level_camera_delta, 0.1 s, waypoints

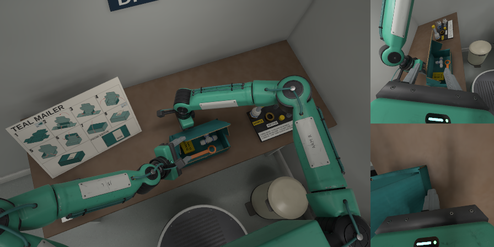R 71 1083 384, 4 99 -13, -36 14 92, 0. L 65 895 235, 59 56 59, 32 51 -80, 64. Base. Camera 1163, 7 94 34, 100 -8 0

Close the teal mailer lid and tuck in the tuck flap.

R500505499500500500501 L509506516500500500480 B500500500
